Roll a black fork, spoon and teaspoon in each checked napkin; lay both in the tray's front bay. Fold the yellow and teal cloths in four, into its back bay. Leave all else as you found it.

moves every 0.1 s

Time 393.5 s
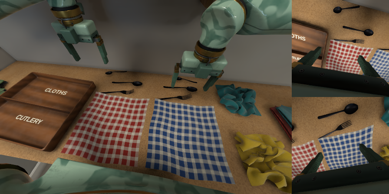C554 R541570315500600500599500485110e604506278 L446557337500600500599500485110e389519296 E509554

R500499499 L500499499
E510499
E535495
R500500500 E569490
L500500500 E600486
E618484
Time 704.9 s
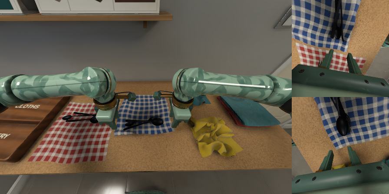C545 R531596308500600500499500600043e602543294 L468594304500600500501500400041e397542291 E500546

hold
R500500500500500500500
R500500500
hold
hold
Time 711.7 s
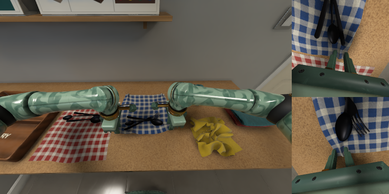C545 R530610309500600499489501599022e601554293 L467609304501600500501500400021e396554290 E500546

hold
R500502502501500500495 L499502503501500500495
R500503503
hold
hold
R500502502500500500495 L500503503500500501496
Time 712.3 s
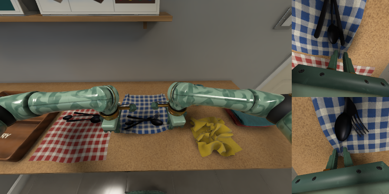C545 R530610309500600500489501599017e601554294 L467609304501600500501500400016e396554290 E500546

hold
R500503502
L499502502501500500500
R500503502501500500496 L499502502501500500496
L500502503
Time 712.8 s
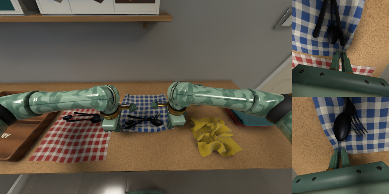C545 R530609310500600500489500599008e601554294 L467609304500600500500500400008e397553290 E500546

R501503502
L499503502
R500503502500500500497 L499503502501500500497
hold
R500503502500500500505 L500502502500500500505
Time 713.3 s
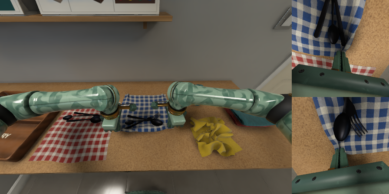C545 R530610310500600500489501599002e600554294 L467609305500600500500500400002e396554290 E500546

hold
R501503502500500500497 L500503501500500500497
hold
R500503502 L499502502
hold
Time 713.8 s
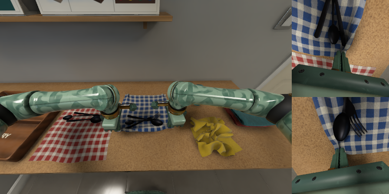C545 R530610310500600499489501599002e601554294 L468609305501600500500500400002e397553290 E500546

hold
R500503502501500500505 L500503501
L500503501500500500505
hold
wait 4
R501500502500501501500 L499499502
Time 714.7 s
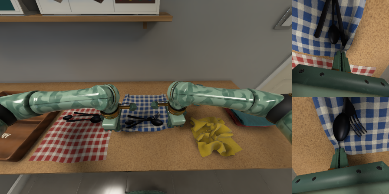C545 R530609310500600500489500599002e600554294 L467609305501600500500500400002e397554290 E500546

R501496503 L499495503501500501500
R500493503500502500500 L500491504
R500491502501502500500 L500489503
R500492502501502500500 L500489505500499500500
R500493504500502500500 L500490506
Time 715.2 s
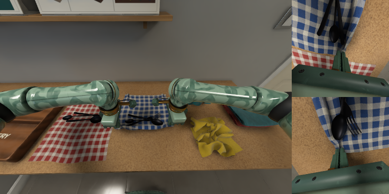C545 R530606311500600500492500600002e601552294 L467605307500600500501500400002e397550290 E500546

R500493506 L500490507
R500493506500501500500 L500490508
R500493507500502500500 L500491509
R501494508 L500491511
R500494508500501500500 L500491511
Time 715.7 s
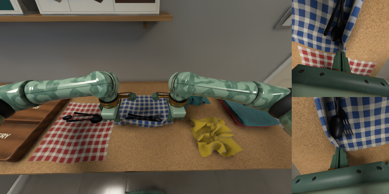C545 R530603315500600500495500600002e600549294 L467600312500600500501500400002e398547292 E500546

R500494508500501500500 L500491511
R500493508500502500500 L500491510501500500500
R500493508 L500491510
R500494508501501500500 L500492509
R500494508501501500500 L500492509
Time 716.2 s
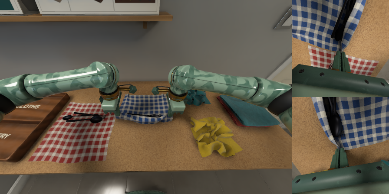C545 R530600319500600500497500600002e599547295 L467596317500600501501501400002e399544293 E500546

R500494507500502500500 L500493509
R500494507 L500493509
R500495507 L500494508
R500495506 L500495507
R500497503500501500500 L500497504
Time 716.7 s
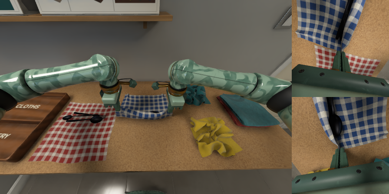C545 R530597323500600500498500600002e598545296 L467593322500600501501501400002e401542294 E500546

hold
hold
hold
hold
hold
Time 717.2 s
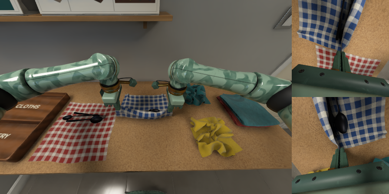C545 R530597324500600500499500600002e598545296 L467593322500600501501501400002e401542294 E500546

R501500502 L500500502
R502499504 L499501505499500500500
R502499506 L499501507
R501499507 L498502507500500499500
R501501507 L498502507
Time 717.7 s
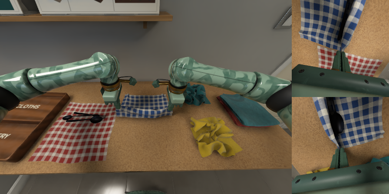C545 R531597326500600500499500600002e597545297 L467593325500600500501500400002e401543294 E500546

R501502507501500500500 L498503507
R501503507 L500504507
R501503507 L500505507
R501504506 L500504506
R500504505 L500504504
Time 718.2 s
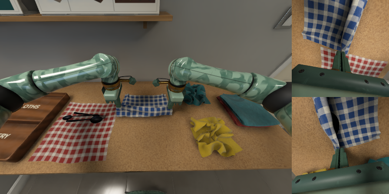C545 R531599330500600500499500600002e596546297 L466596329500600500501500400002e402544294 E500546

L500502502
hold
hold
hold
hold
R500502501497500500500 L500503502497500500500
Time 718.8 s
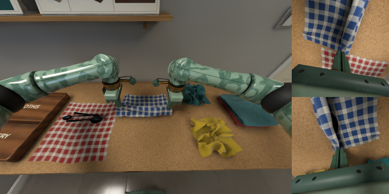C545 R531599331500600500499500600002e596547297 L466596330500600500501500400002e402545295 E500546

R500504502495500500500 L500506504495500500500
R500506503493500500500 L500508505493501500500
R500506503492500500500 L500508505493501500500
R500506502492500500500 L500509505492500500500
R500507502492500499500 L499510504492500500500
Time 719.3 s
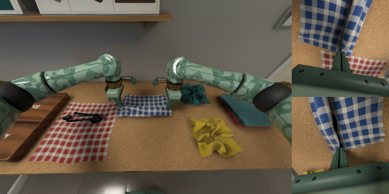C545 R531602332500599488499512599002e592548299 L466601332500599488500488401002e407547297 E500546

R500507502492500500500 L500511503492500500500
R500507501493500500500 L500511503493500500500
R500507501494500500500 L500510502494500500500
R500506501494500500500 L500508501495500501500
R500503500 L500505501497500501500
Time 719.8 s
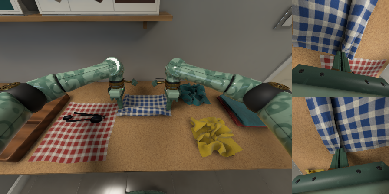C545 R531606333500597475499525597002e587549300 L466606334500597475500475403002e412549299 E500546

hold
L500499499
hold
R500500500500500500512 L500499500499500500512
L500500500
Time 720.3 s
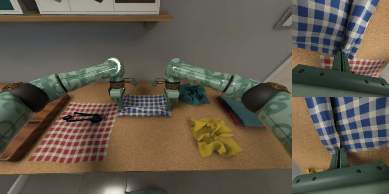C545 R531606333500597474499526597005e587550300 L466607334500597474501474403002e413549299 E500546

L500500499500500500500
hold
R500499499
L500499500
hold
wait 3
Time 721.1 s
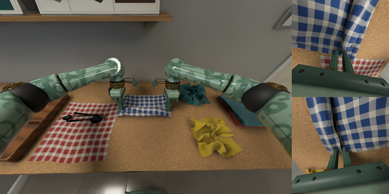C545 R531607333500597474499526597014e587550300 L466607334500596474501474404014e413549299 E500546

R500501506502500500500 L500500505503500500500
R500501512504500499503 L500500511505500499503
R500499514506500499500 L501499512507500499500
R499496512508500500505 L501497511508500500505
R499491510509500500500 L501491508508500500500
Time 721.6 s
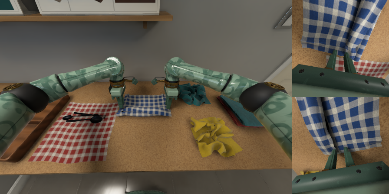C545 R531606338501598482499518598022e586550301 L466606339500598483501483402022e413550299 E500546

R499488508508500500500 L501487506508500500500
R499490505505500500500 L501490504
hold
hold
hold
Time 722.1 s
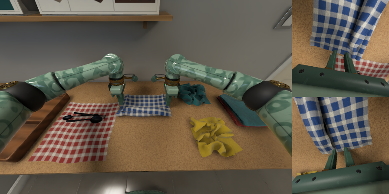C545 R531603341501599489499511599022e587548301 L466603341500599489501489401022e412548299 E500546

R499496501501505500500 L500496501501495500500
R499493503502510500503 L501493502503490501503
R498491504503513500500 L501491504503487501500
R498491504503514499500 L501492504503486501503
R498491505503515499500 L501491505503485500500
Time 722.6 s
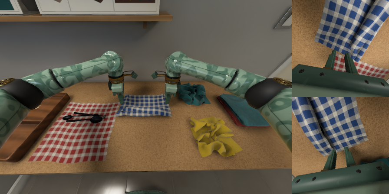C545 R530601342500600492513508599025e587546301 L467600342501600493515493401026e411546299 E500546

R498491506503515500504 L501491505503484500500
R498492506503516500500 L502492505503483501500
R498493506503517499500 L502493505503483501504e502496501
R498495506503518499500 L502495505503483501500
R498496506503518500500 L501497506503482500500
